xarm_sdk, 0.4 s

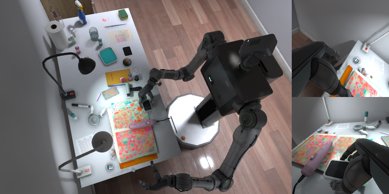R 533 -98 68, -2 69 -72, 100 3 0, 40, tips 18 17 148, 17 95 149, 7 53 75, -12 51 66, -26 50 60. L 693 356 214, 31 -75 -59, -67 -61 42, 114, tips 18 13 147, 25 -124 148, 5 -124 149, -15 -125 145, -33 -123 122. Camera 810 355 1497, -19 -34 -92, -95 30 8
right.set_servo_cartesian([532.7, -97.7, 67.9, 179.6, -43.7, 92.0])
right.set_gripper_position(297)
right.move_thumb(18.0, 16.6, 148.0)
right.move_index(17.3, 95.2, 149.1)
right.move_middle(7.2, 53.3, 74.6)
right.move_ring(-11.9, 51.3, 66.4)
right.move_little(-26.1, 49.8, 60.4)
left.set_servo_cartesian([692.5, 355.9, 214.1, 144.1, -43.6, -21.4])
left.set_gripper_position(850)
left.move_thumb(17.9, 12.6, 147.0)
left.move_index(25.1, -124.1, 148.4)
left.move_middle(4.8, -124.5, 149.1)
left.move_ring(-14.9, -125.3, 144.7)
left.move_little(-33.4, -123.0, 122.4)

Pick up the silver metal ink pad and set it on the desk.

right.set_servo_cartesian([478.6, -79.6, 46.6, 180.2, -43.9, 94.6])
right.set_gripper_position(184)
right.move_thumb(18.7, 34.7, 145.9)
right.move_index(18.9, 77.4, 147.1)
right.move_middle(7.2, 52.8, 75.0)
right.move_ring(-12.2, 50.7, 66.4)
right.move_little(-25.7, 49.8, 60.4)
left.set_servo_cartesian([692.5, 356.1, 214.0, 144.2, -43.7, -21.4])
